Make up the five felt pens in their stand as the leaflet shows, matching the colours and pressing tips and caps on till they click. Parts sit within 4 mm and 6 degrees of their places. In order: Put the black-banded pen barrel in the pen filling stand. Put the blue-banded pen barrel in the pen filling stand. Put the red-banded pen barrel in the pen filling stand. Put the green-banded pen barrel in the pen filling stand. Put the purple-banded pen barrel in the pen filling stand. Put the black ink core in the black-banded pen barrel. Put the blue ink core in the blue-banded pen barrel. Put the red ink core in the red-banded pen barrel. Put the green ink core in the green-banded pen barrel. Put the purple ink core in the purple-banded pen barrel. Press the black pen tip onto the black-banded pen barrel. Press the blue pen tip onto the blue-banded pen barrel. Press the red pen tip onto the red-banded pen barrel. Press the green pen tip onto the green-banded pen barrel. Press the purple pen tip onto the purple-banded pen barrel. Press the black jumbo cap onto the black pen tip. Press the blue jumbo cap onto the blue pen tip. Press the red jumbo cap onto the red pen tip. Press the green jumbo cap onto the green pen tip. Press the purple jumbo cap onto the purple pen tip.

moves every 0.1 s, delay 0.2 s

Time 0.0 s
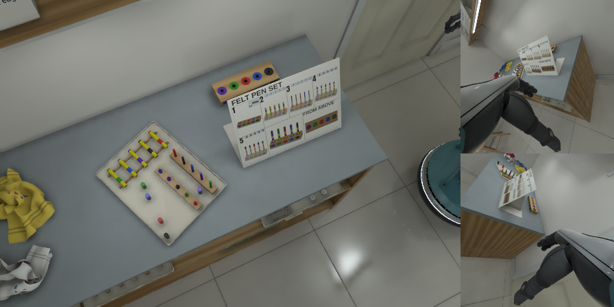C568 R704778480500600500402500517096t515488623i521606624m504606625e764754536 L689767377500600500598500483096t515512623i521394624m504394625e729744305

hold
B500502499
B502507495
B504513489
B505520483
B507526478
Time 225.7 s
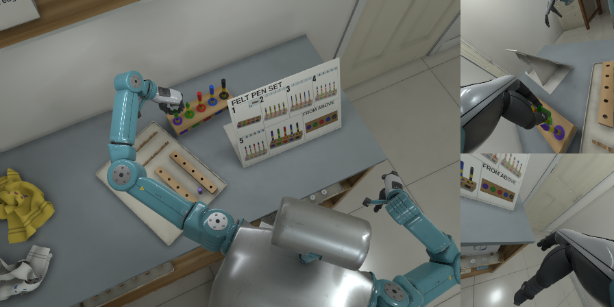C568 R625813344500600500539500592096t515488623i521606624m504606625e666804284 L454801414505600500402505479003t515466624i516441625m507455562e426772342

L512505522
L504507510
L500506503
hold
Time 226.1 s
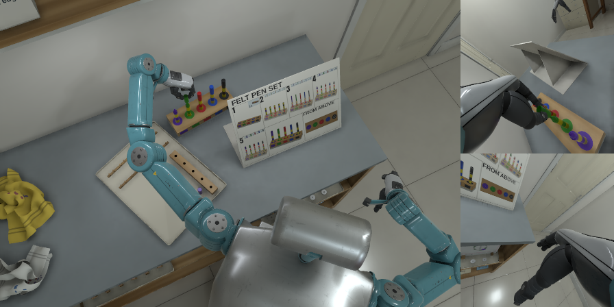C568 R625813344500600500539500592096t515488623i521606624m504606625e666804284 L461801427505600500402505479003t515466624i516441625m507455562e438775358

L500501500
hold
hold
hold
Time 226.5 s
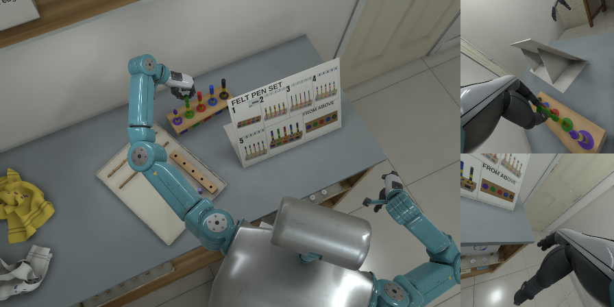C568 R625813344500600500539500592096t515488623i521606624m504606625e666804284 L461802427504600500402504479003t515466624i516441625m507455562e438775358

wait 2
L499501500499500499500
L499502500498500499500
L500504501499500499500
L500505500
L500506500
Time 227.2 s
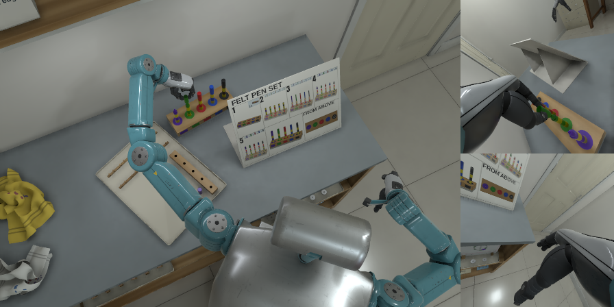C568 R625813344500600500539500592096t515488623i521606624m504606625e666804284 L460803427505600499402505479003t515466624i516441625m507455562e439775359

L500505500
L500505500
L500506500
L500506500
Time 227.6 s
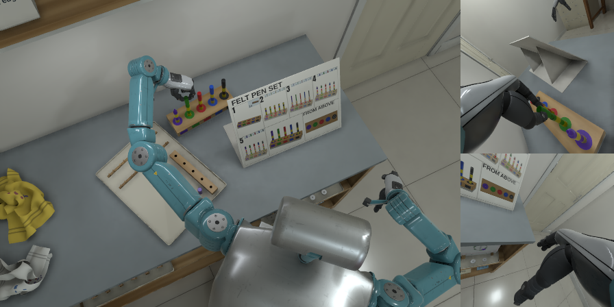C568 R625813344500600500539500592096t515488623i521606624m504606625e666804284 L460805427506600499402505479003t515466624i516441625m507455562e438776358

L500506500
L500506500
L500506500
L499506500
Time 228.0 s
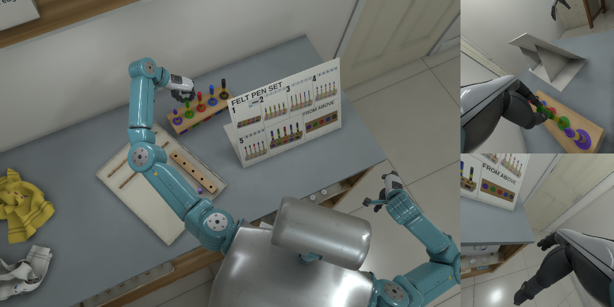C568 R625813344500600500539500592096t515488623i521606624m504606625e666804284 L460807427506600499402505479003t515466624i516441625m507455562e438777358

L499506500
L500507500
hold
hold
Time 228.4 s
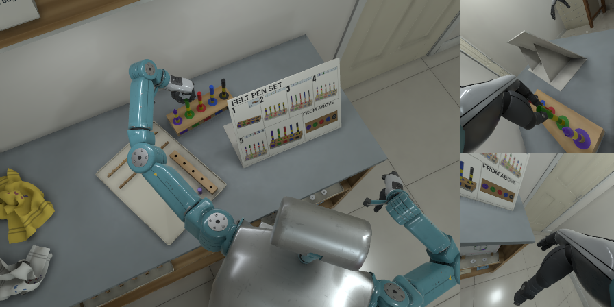C568 R625813343500600500539500592096t515488623i521606624m504606625e666804284 L460809427506600500402506479003t516466624i516441625m507455562e438777357

L499504501t501488496i502513496
L499502501t501496499i501504499
L500501501t500501500i500499500
L500500500i500499500
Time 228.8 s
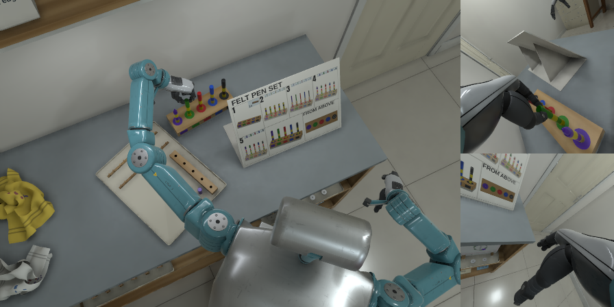C568 R625813343500600500539500592096t515488623i521606624m504606625e666804284 L460809427506600499402506479003t516466623i516440625m507455562e438777357

Lt500502500i500499500
Lt500502500i500498500
Lt500503500i500497500
L500499500
L500494500m500500502
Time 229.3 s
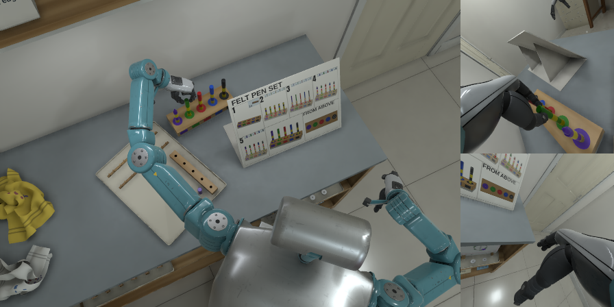C568 R625813344500600500539500592096t515488623i521606624m504606625e666804284 L460809427506600499402505479007t516469624i516438625m507455562e438777358

L500488498t500502501i500498500m500503505
L502486487500502500500m500502508
L504487474500503500500m500503506
L506493461500504500500m500499506
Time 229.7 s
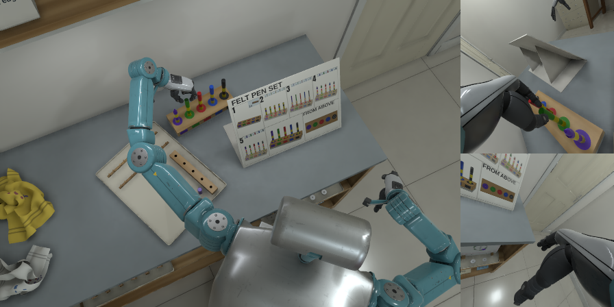C568 R625813344500600500539500592096t515488623i521606624m504606625e666804284 L461806426506600499402506479011t515471624i516435625m507456566e438777358

L508500453500504500500
L509507449500505500500i499500500m499499504
L509510448500505499500e475481454
L509512449500505499500
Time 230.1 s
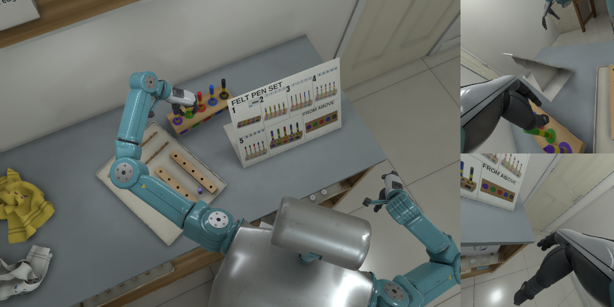C568 R625813344499600500539500592096t515488623i521606624m504606625e666804284 L463804409504600500401504485012t515472625i516434625m507456572e427774344

L508514449500505499500
L508517450499505499500
L508517450499505499500
L508519451500505499500
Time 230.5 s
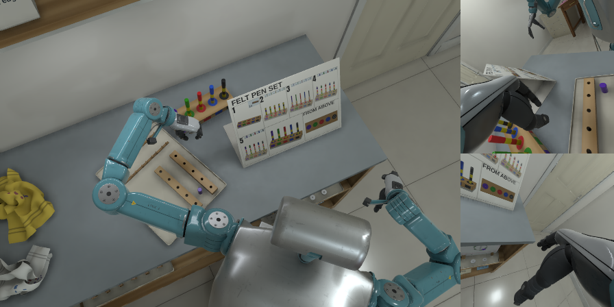C568 R625813344499600500539500592096t515488623i521606624m504606625e666804284 L468810385504600500400504493012t515472625i515434625m506457574e418764320

L508520452500505499500
L508522454500504500500
L508524456500504500500
L506525464500504500500
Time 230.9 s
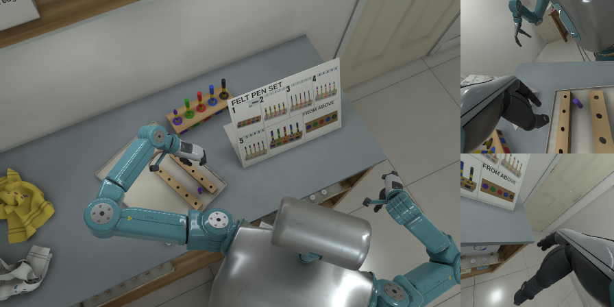C568 R625813344500600500539500592096t515488623i521606624m504606625e666804284 L471817367505600500400505499012t515472625i515434625m506457574e416760308

L504523474500504500500
L502517486
L501511494
L500506498
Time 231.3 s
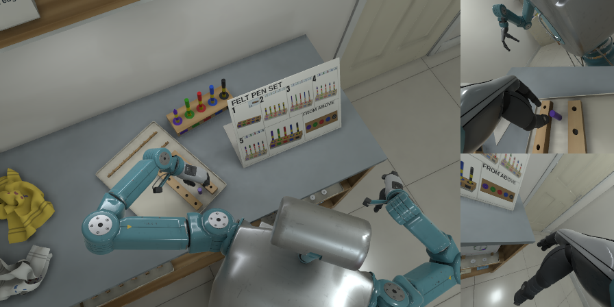C568 R625813344500600500539500592096t515488623i521606624m504606625e666804284 L473828353505600500400505505012t515472625i515434625m506457574e417757298

L500503500
hold
hold
hold
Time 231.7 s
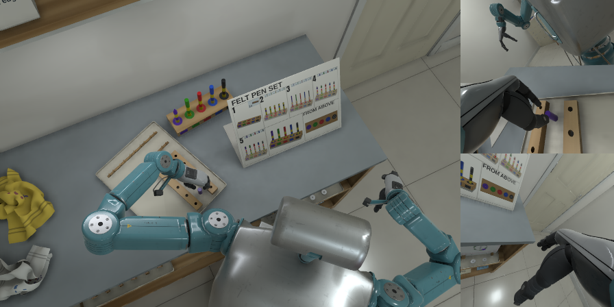C568 R625813344500600500539500592096t515488623i521606624m504606625e666804284 L473830352505600500400505505012t515472625i515434625m506457574e417757298

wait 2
L500508500
L500515500500501500500
L500517500
L500514500
L500509499
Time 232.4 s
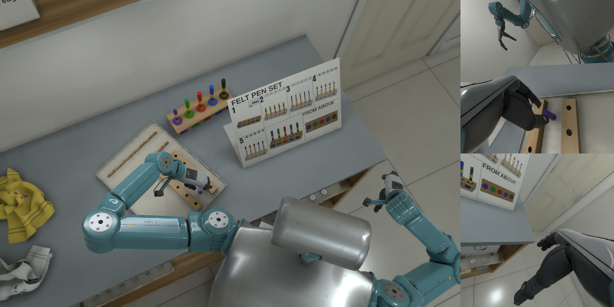C568 R625813344500600500539500592096t515488623i521606624m504606625e666804284 L473833352505600500400505505012t515472625i515434625m506457574e417758300

L500505500
hold
hold
Lt500496500i500503500
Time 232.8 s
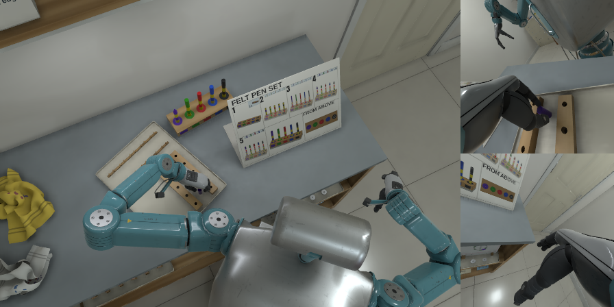C568 R625813344500600500539500592096t515488623i521606624m504606625e666804284 L473837352505600500400505506012t515472625i515434625m506457574e417759302

Lt500494500i501505500
Li501506500
Lt500495500i501506500
Lt500495500i500506500
Lt500495498i500504498
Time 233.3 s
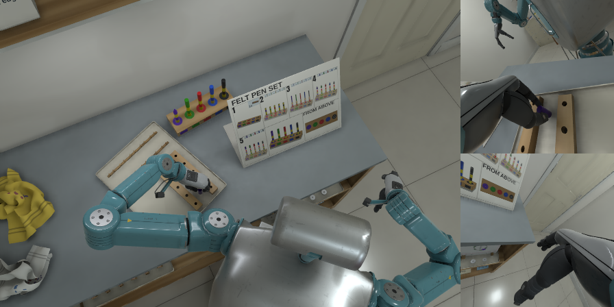C568 R625813344500600500539500592096t515488623i521606624m504606625e666804284 L473837352505600500400505506005t515468625i516438626m506457574e417759302

Lt501488496i501510496m500500497
Lt502482493i503516493
Lt502482493i503517493
L500494500t502482493i503518493m501500497
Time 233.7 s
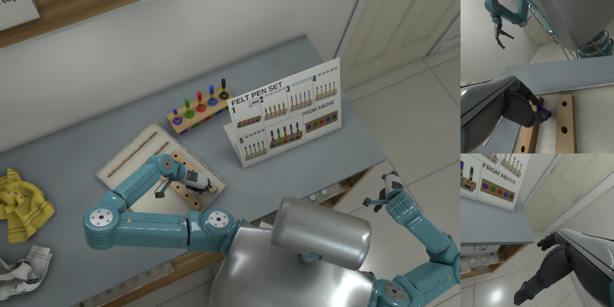C568 R625813344500600500539500592096t515488623i521606624m504606625e666804284 L473837352505600500400505506003t515466625i516440625m506457574e417759302

L500487501499499500500m501500497
L498478507500498500500i503517494m500500497
L495471514500497499500m500500497
L491467525500496500500
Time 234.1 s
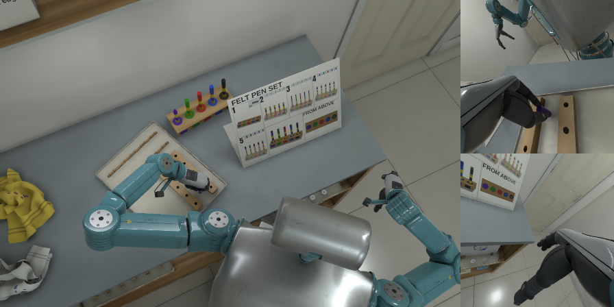C568 R625813344500600500539500592096t515488623i521606624m504606625e666804284 L473833353505600499400505505002t515465624i516441625m507456570e417758300

L489466533500496500500t501483494m500500497
L488468539500496500500
L486471542500495500500i503518493m500500497
L485474543500495500500
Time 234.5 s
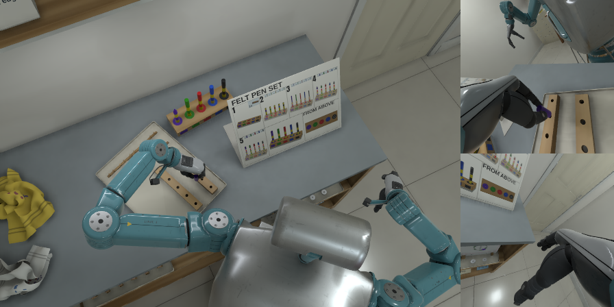C568 R625813344500600500539500592096t515488623i521606624m504606625e666804284 L470821362505600500400505500002t515465624i516440625m507456567e417758302

L485476544500495500500
L485478545501495500500t502483494m500499498
L485480546501495501500
L485482546500495501500
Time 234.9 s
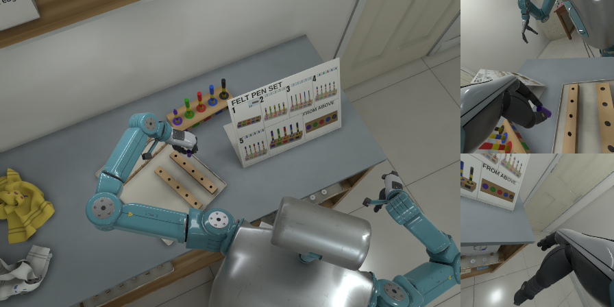C568 R625813344500600500539500592096t515488623i521606624m504606625e666804284 L464809380505600500400505493002t515465624i516440625m507456564e417761315

L484484547500496501500
L483487549501496501500
L484491548501495501500
L486498541501495501500
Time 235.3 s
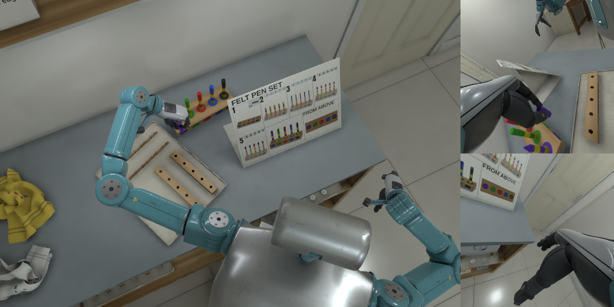C568 R625813344500600500539500592096t515488623i521606624m504606625e666804284 L457801400505600500401505486002t515465624i516440625m507455563e421768332

L489504533501496501500
L493507520
L497507509
L499505502
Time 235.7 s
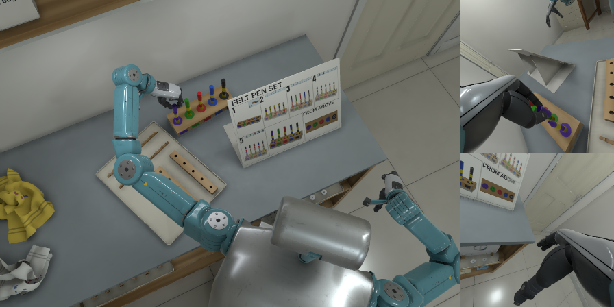C568 R625813344500600500539500592096t515488623i521606624m504606625e666804285 L451800417506600501402506480002t515465624i516440625m507455563e430775349

L500503501
L500502500
hold
hold
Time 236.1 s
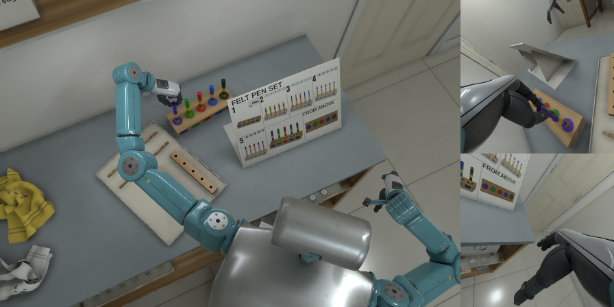C568 R625813344500600500539500592096t515488623i521606624m504606625e666804284 L450802420505600502402505480002t515465624i516440625m507455563e432775351

hold
hold
L499500501499500499500
L498500501499500497500
L498502501499500496500
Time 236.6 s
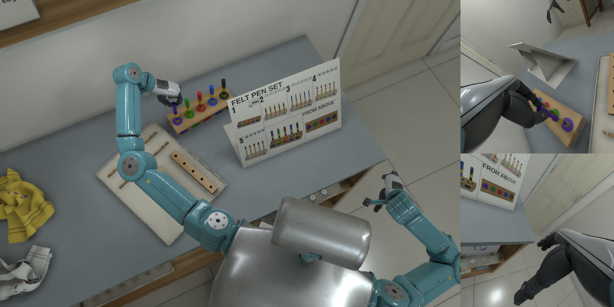C568 R625813344500600500539500592096t515488623i521606624m504606625e666804284 L450802420504600502402505480002t515465624i516440625m507455563e432775351

L499504500
L500506500t503483494
L500506500
L500506500
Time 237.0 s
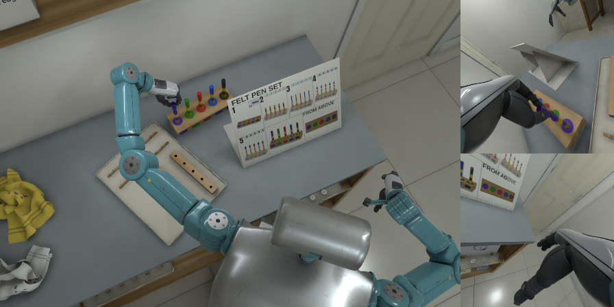C568 R625813344500600500539500592096t515488623i521606624m504606625e666804284 L449803420509600500402508480002t515465624i516440625m507455563e432776352

L500506500
L500506500
L500505500
L500505500
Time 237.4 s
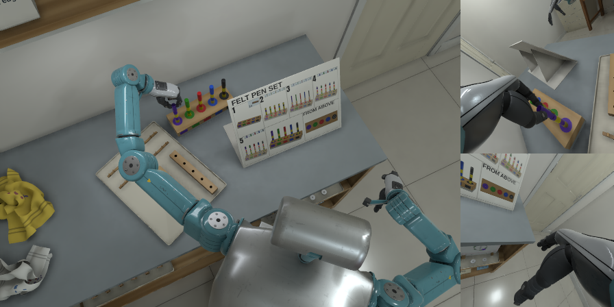C568 R625813344500600500539500592096t515488623i521606624m504606625e666804284 L449806420508600500402508480002t515465624i516440625m507455563e432776351

L500506500
L500506500
L500506500
L499506500
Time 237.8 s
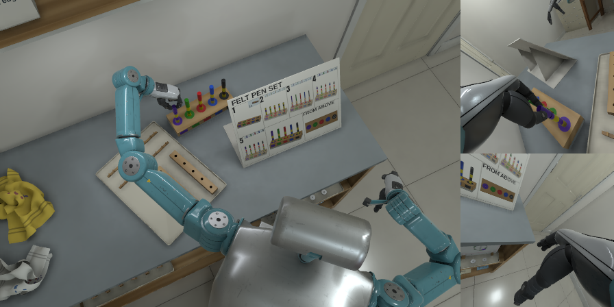C568 R625813344500600500539500592096t515488623i521606624m504606625e666804284 L450808420508600500402508480002t515465624i516440625m507455563e432777351

L499507500
hold
hold
L499504501t502487496i502514495
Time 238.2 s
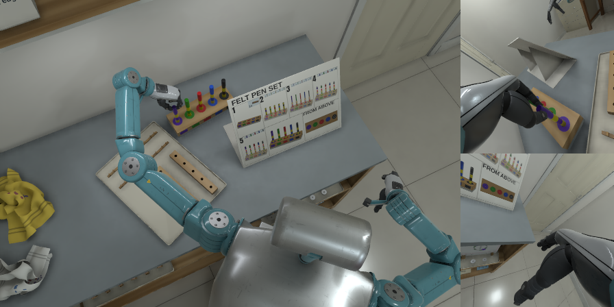C568 R625813343499600500539500592096t515488623i521606624m504606625e666804284 L450809420509600501402509480002t515465624i516440625m507455563e431777350

L499502501t501496499i501505499
L500501501t500501500i500499500
L500500500t500501500i500499500
L500500500t500502500i500498500
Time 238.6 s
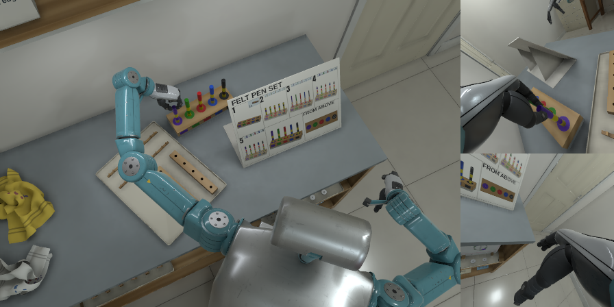C568 R625813343500600500539500592096t515488623i521606624m504606625e666804284 L449809420509600501402508480003t515466624i516440626m507455563e431777351

Lt500502500i500498500
Lt500504500i500496500
L500499500
L500494500t500503500i499498500m500501505
L499487499501501499500t500502500m500502507
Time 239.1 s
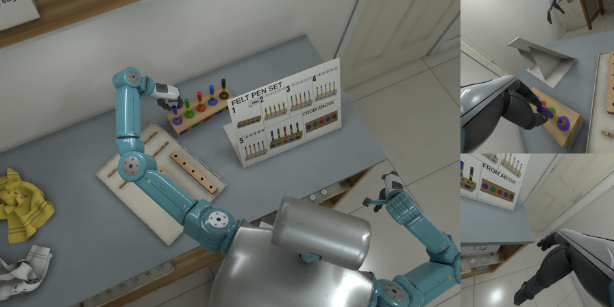C568 R625813344500600500539500592096t515488623i521606624m504606625e666804285 L449809420508600500402508480010t515470624i516435626m507455563e432777351

L493480496505503498500m500501509
L485480492509506496500t500497500i500503500m500500508
L477500488512509495500t500496500i500505500
L472525487514510494500t500496500i500506500
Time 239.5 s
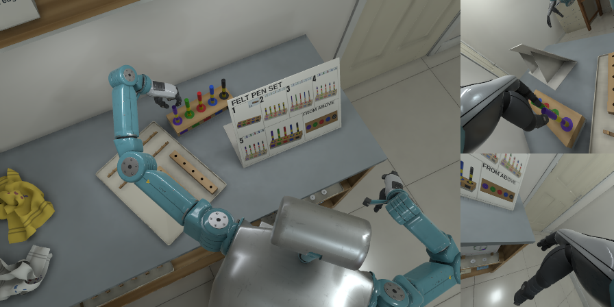C568 R625813344500600500539500592096t515488623i521606624m504606625e666804285 L448802419510599505402511483011t515471624i515434626m507457570e431776350

L475540488514510493500t500496500i500506500
L481546491514510493500t500497500i501506500
L488549495515510494500t500497500i501506500
L494550498515510494500t500497500i501506500
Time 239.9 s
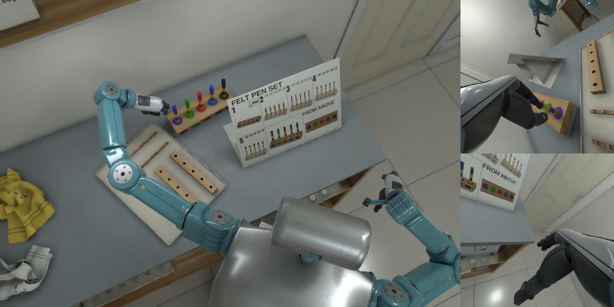C568 R625813344499600500539500592096t515488623i521606624m504606625e666804284 L438813414522595522402522501003t515467624i516441626m507457574e426774342

L500545501513509495500t500496500i501506499
L504538503511508496500t500496500e511520512
L504525503506505498500t500496500
L503513502t500496500
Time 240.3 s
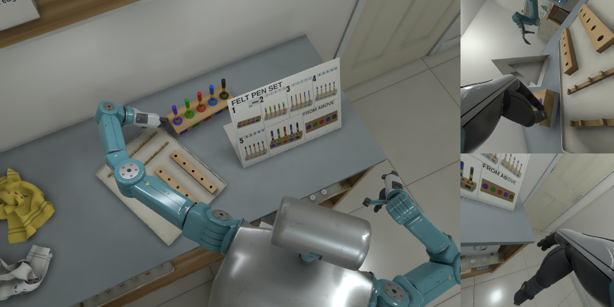C568 R625813344499600500539500592096t515488623i521606624m504606625e666804284 L436833414533587537406528519000t515463624i517448626m507457574e427780343

L502507501500500500500t500495500
Lt500499500i500501500
L501501500t500496499i500504499m500500498
Lt500496498i500506498m500500497
